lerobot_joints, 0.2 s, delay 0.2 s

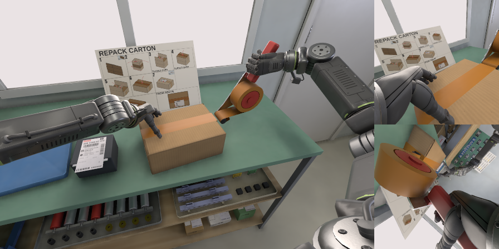R joints 46 72 -24 66 138 -66 -158, 590 -488 1086, 98 14 -15, -15 98 -13, 27, tips -13 -14 96, 16 27 78, 5 26 69, -7 23 66, -16 24 64. L joints 95 12 -103 84 63 -35 84, 572 -147 952, -7 -50 -86, -95 29 -9, 81, tips 12 10 103, 18 -88 105, 3 -90 106, -11 -90 102, -24 -88 86. Torso joints 667. Base. Head -26 41. Camera 131 -39 1345, 67 -32 -66, -43 -90 0
{"right_j1.pos": 46.0, "right_j2.pos": 71.8, "right_j3.pos": -23.8, "right_j4.pos": 66.4, "right_j5.pos": 137.9, "right_j6.pos": -66.4, "right_j7.pos": -158.2, "right_grip.pos": 34, "right_thumb_x.pos": -13.3, "right_thumb_y.pos": -13.6, "right_thumb_z.pos": 95.8, "right_index_x.pos": 16.4, "right_index_y.pos": 26.7, "right_index_z.pos": 78.0, "right_middle_x.pos": 4.6, "right_middle_y.pos": 25.6, "right_middle_z.pos": 68.8, "right_ring_x.pos": -6.8, "right_ring_y.pos": 22.8, "right_ring_z.pos": 66.2, "right_little_x.pos": -15.8, "right_little_y.pos": 23.9, "right_little_z.pos": 64.5, "left_j1.pos": 95.0, "left_j2.pos": 11.6, "left_j3.pos": -103.1, "left_j4.pos": 84.5, "left_j5.pos": 63.3, "left_j6.pos": -34.7, "left_j7.pos": 83.7, "left_grip.pos": 100, "left_thumb_x.pos": 12.3, "left_thumb_y.pos": 10.3, "left_thumb_z.pos": 103.2, "left_index_x.pos": 17.8, "left_index_y.pos": -87.7, "left_index_z.pos": 104.7, "left_middle_x.pos": 3.4, "left_middle_y.pos": -89.6, "left_middle_z.pos": 105.5, "left_ring_x.pos": -10.6, "left_ring_y.pos": -89.7, "left_ring_z.pos": 101.9, "left_little_x.pos": -23.9, "left_little_y.pos": -87.8, "left_little_z.pos": 85.8, "t1.pos": 667.1, "forward.pos": 0.0, "left.pos": 0.0, "turn_left.pos": 0.0, "pan.pos": -25.5, "tilt.pos": 41.4}

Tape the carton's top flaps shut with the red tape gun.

{"right_j1.pos": 37.8, "right_j2.pos": 70.7, "right_j3.pos": -18.3, "right_j4.pos": 72.6, "right_j5.pos": 135.3, "right_j6.pos": -61.8, "right_j7.pos": -156.6, "right_grip.pos": 32, "right_thumb_x.pos": -15.3, "right_thumb_y.pos": -13.1, "right_thumb_z.pos": 95.2, "right_index_x.pos": 15.6, "right_index_y.pos": 25.1, "right_index_z.pos": 75.9, "right_middle_x.pos": 4.5, "right_middle_y.pos": 25.6, "right_middle_z.pos": 61.8, "right_ring_x.pos": -6.8, "right_ring_y.pos": 22.0, "right_ring_z.pos": 59.2, "right_little_x.pos": -13.7, "right_little_y.pos": 23.3, "right_little_z.pos": 58.6, "left_j1.pos": 92.6, "left_j2.pos": 11.0, "left_j3.pos": -104.5, "left_j4.pos": 83.4, "left_j5.pos": 59.8, "left_j6.pos": -33.0, "left_j7.pos": 85.6, "left_grip.pos": 100, "left_thumb_x.pos": 12.4, "left_thumb_y.pos": 10.5, "left_thumb_z.pos": 103.6, "left_index_x.pos": 17.8, "left_index_y.pos": -89.5, "left_index_z.pos": 104.6, "left_middle_x.pos": 3.5, "left_middle_y.pos": -89.7, "left_middle_z.pos": 105.5, "left_ring_x.pos": -10.5, "left_ring_y.pos": -89.9, "left_ring_z.pos": 101.8, "left_little_x.pos": -23.6, "left_little_y.pos": -87.5, "left_little_z.pos": 86.2, "t1.pos": 667.3, "forward.pos": 0.0, "left.pos": -0.2, "turn_left.pos": 0.0, "pan.pos": -25.5, "tilt.pos": 41.4}
